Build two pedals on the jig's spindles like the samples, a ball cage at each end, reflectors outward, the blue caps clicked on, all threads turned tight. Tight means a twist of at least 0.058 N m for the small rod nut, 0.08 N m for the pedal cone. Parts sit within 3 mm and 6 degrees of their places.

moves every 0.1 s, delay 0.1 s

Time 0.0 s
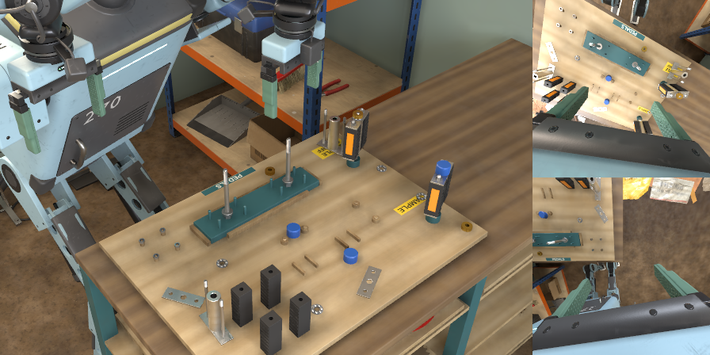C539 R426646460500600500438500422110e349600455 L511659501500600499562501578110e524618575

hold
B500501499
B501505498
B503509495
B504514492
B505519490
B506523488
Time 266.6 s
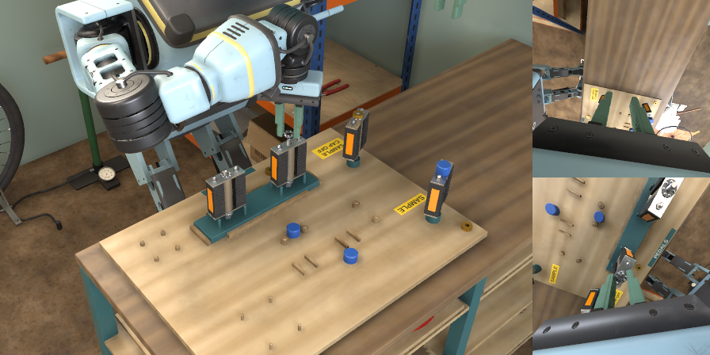C539 R510688515500600501402500520020e449644468 L587646557499600499563500422032e598628624

R500505504
R500507502
R500508500499499500500
R500507500
R500507500500500500500
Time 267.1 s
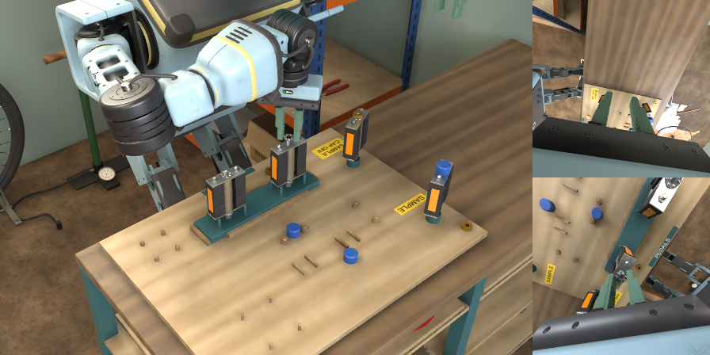C539 R510691516500600500402500520020e451645468 L587646557499600499563500422032e598628624

R500507500
R500507500
R500507500
hold
hold
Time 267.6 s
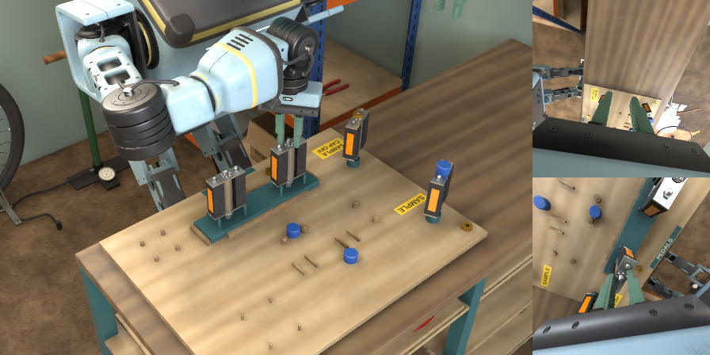C539 R510694517500600500402500520020e451648468 L587646557499600499563500422032e598628624

R500501500500500500510
hold
hold
hold
R500500500
R500491500500499500500
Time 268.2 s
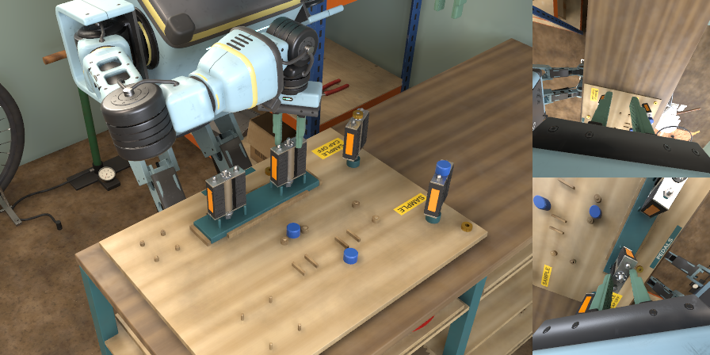C539 R510694517500600500402500520030e451648468 L587646557499600499563500422032e598628624

R498482503500494500503
R492485514500476500500
R485499524500458500500 L500500500
R483525527500452500500
R485547524500457500500e508530499
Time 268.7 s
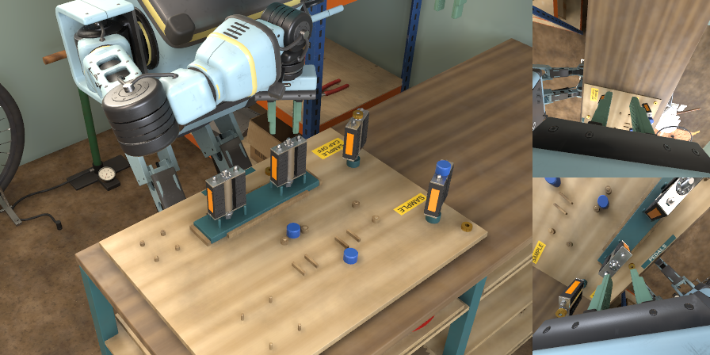C539 R507690522500600500401500487033e452646469 L587646557499600499563500422032e598628624

R489552518501468500500e506530500
R492545512501478500500
R496531507500488500500
R498519503
R500509501
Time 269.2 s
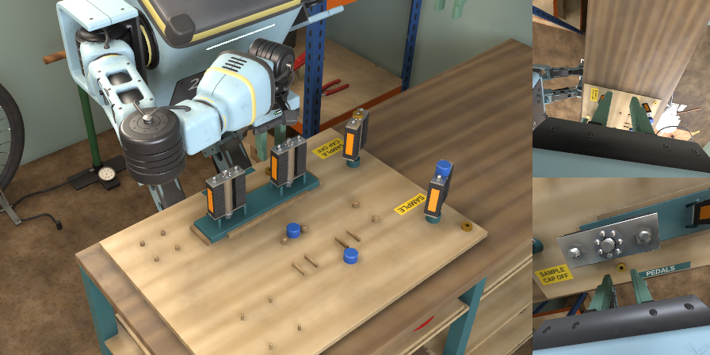C539 R501712530500600500421501438033e455660469 L587646557499600499563500422032e598628624

R500503500500500500500
hold
hold
R500506499
R499513499
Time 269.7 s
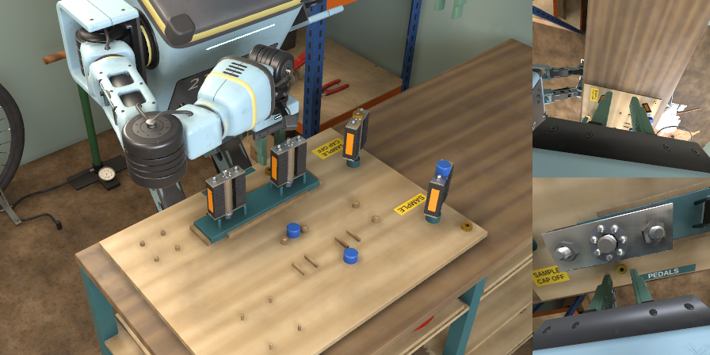C539 R501715531501600500422501437033e455662469 L587646557499600499563500422032e598628624

R499516500
R500515500
R500512500
R500507500
R500503500
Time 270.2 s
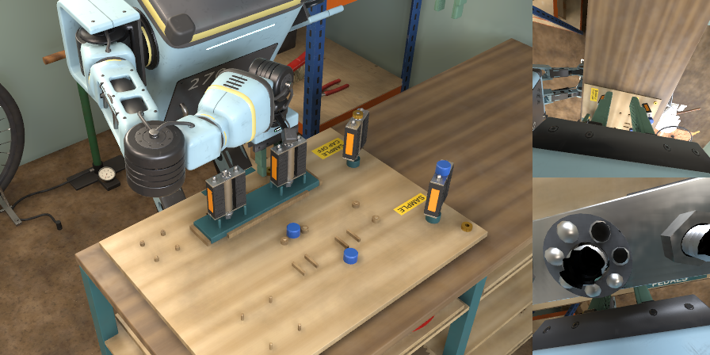C539 R501722531500600500422501438033e455667469 L587647557499600499563500422032e598628624

R500501500
hold
R500500500500500500467
hold
hold
hold
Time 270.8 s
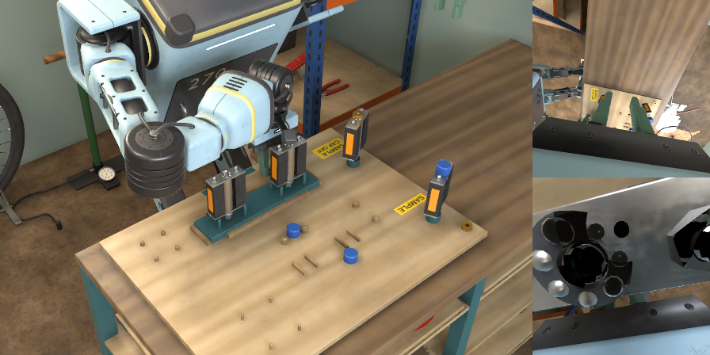C539 R501723531500600500422501438019e455667469 L587647557499600499563500422032e598628624

hold
hold
R500491500
R499479500500498500500
R498463497500488500500
R496453492500476500500
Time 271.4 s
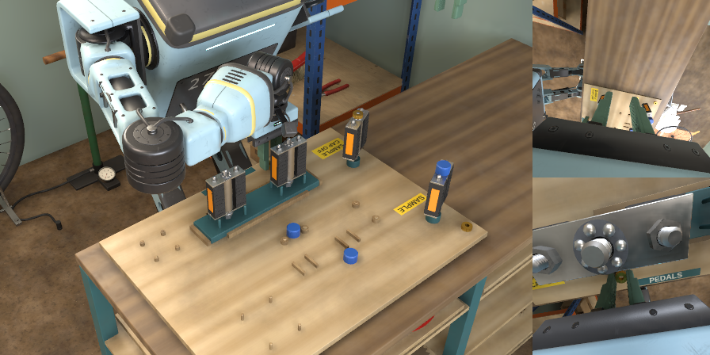C539 R501717531501600500424501435019e455665469 L587647557499600499563500422032e598628624

R493456487500463500500
R491467484500453501500
R491473483500447501500
R491476482500446500500
R491479482499446500500e482494495
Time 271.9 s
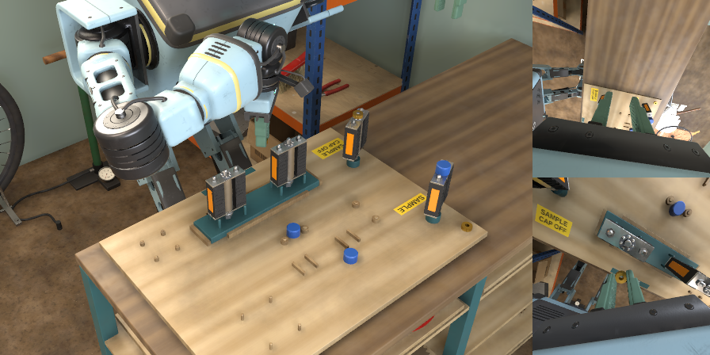C539 R497697523500600501492501400019e447655466 L587647557499600499563500422032e598628624

R491481482499446500500
R491483483500446500500
R491485482500446500500
R490486482499446500500
R490486483499446500500
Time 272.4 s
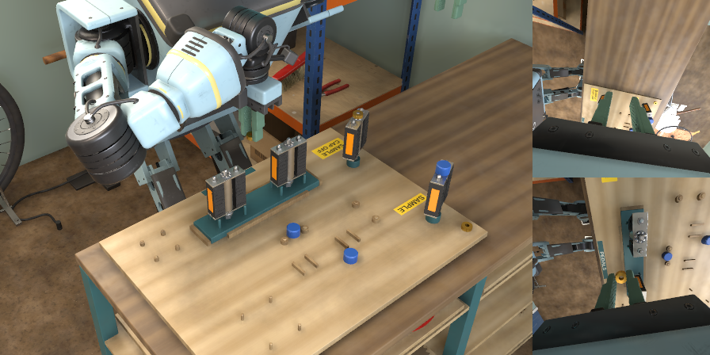C539 R492687513501600501579500439019e438655463 L587647557499600499563500422032e598628624

R491486483499446501500
R491486482500446501500
R491485482500445500500e487503498
R491485483500447499500e488501499
R491485483499448500500e488496499
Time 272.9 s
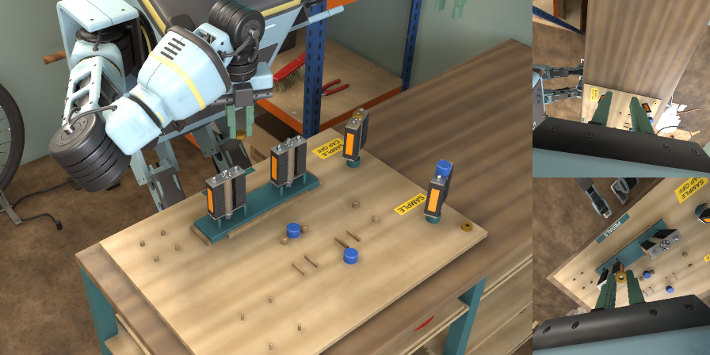C539 R487679504501600500594499533019e431658462 L587646557499600499563500422032e598628624

R491487483499448500500e484492499
R491488483500448500500e480489499
R491490484500449500500e480488500
R493502486500456500500e478492500
R495514489500465500500e477493501
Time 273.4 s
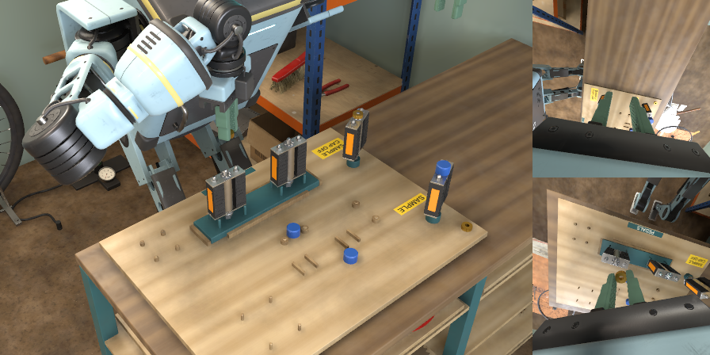C539 R482673495501600500529500596019e423654462 L587646557499600499563500422032e598628624

R496518493500478500500e480496501
R498515497e487497501
R500510500
hold
R500500500500499500500
